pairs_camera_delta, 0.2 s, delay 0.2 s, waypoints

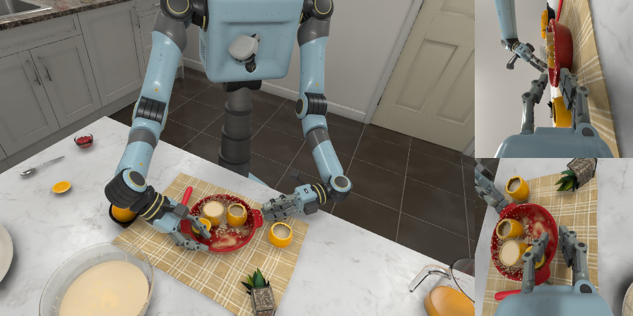R -84 206 713, 67 61 42, -36 76 -53, 20. L 82 149 819, -95 26 -18, 7 73 68, 23. Camera 1454, 7 -76 -65

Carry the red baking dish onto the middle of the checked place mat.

R: position x=-31 y=-65 z=-40 rotation rx=-0.2 ry=-0.1 rz=+0.0 | L: position x=+47 y=-63 z=-7 rotation rx=-0.5 ry=-0.4 rz=+0.2
